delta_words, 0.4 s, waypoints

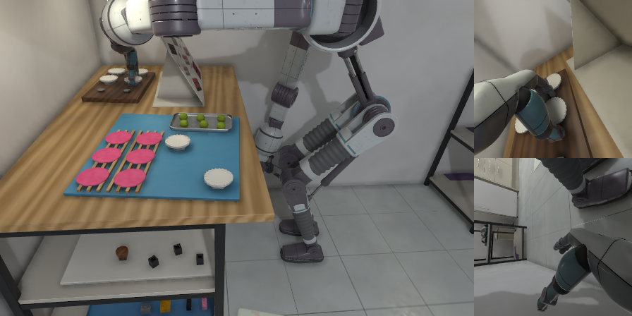R 403 1074 1569, 83 -1 56, 44 62 -65, 119, tips 21 -14 152, 30 130 154, 6 130 155. L -413 437 1272, 0 100 0, 23 0 -97, 79, tips 21 -9 153, 34 -108 155, 9 -108 154. Base. Camera 1306, 2 54 84, 100 -3 0

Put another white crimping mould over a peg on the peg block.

R tipaway 0t500500500i500500500m500500500 L up 4 open 2t500502500i500500500m500499500 B500500500
